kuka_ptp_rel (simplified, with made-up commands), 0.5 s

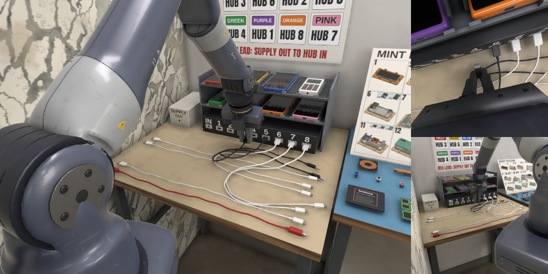R joints 25 58 76 1 28 -2, 587 -246 41, 28 -12 -95, -40 -91 0, 15. Torso joints 520. Base. Camera -161 -204 471, 87 10 -49, 7 -100 -7

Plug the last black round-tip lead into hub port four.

PTP_REL {A1 0.47, A2 2.08, A3 -3.80, A4 0.27, A5 1.87, A6 -0.02}
GRIP(0.0)
